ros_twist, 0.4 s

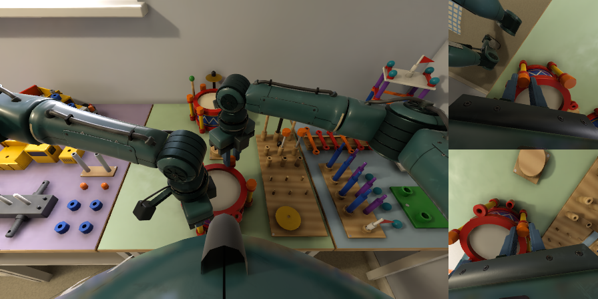R 464 -20 111, -1 0 -100, 62 -78 0, 24. L 299 62 111, 0 0 -100, 92 40 0, 24. Base. Head 0 48. Camera 108 0 546, 67 0 -74, 0 -100 0

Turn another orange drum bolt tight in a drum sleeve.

right_twist: {linear: {x: -0.001, y: 0.002, z: -0.001}, angular: {x: 0.00, y: -0.02, z: -2.22}}
right_gripper: {position: 0.015}
left_twist: {linear: {x: 0.002, y: 0.000, z: -0.001}, angular: {x: 0.00, y: 0.00, z: -2.23}}
left_gripper: {position: 0.014}
cmd_vel: {linear: {x: 0.000, y: 0.000}, angular: {z: 0.000}}
head: {pan: 0.00, tilt: 0.00}
